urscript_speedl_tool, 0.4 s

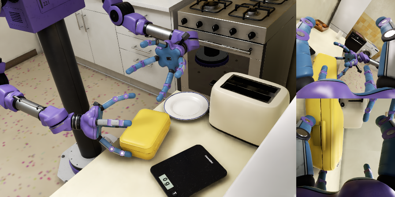R -151 730 823, 99 14 -5, 7 -70 -71, 195, tips 0 -110 179, 109 0 179, 0 110 179, -109 0 179. L -46 562 905, -57 0 -82, -16 -98 11, 195, tips 0 110 179, 110 0 179, 0 -110 179, -110 0 179. Camera 832, -7 60 80, 99 11 0

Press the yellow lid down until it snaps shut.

speedl(in_tool([0.000, 0.000, 0.000, 0.00, 0.00, 0.00]), a=5) # right
rq_move(0) # right
set_thumb([0.000, 0.000, 0.000]) # right
set_index([0.000, 0.000, 0.000]) # right
set_middle([0.000, 0.000, 0.000]) # right
set_ring([0.000, 0.000, 0.000]) # right
speedl(in_tool([-0.139, -0.088, 0.016, 0.06, -0.37, -0.12]), a=5) # left
rq_move(0) # left
set_thumb([0.000, 0.000, 0.000]) # left
set_index([0.000, 0.000, 0.000]) # left
set_middle([0.000, 0.000, 0.000]) # left
set_ring([0.000, 0.000, 0.000]) # left
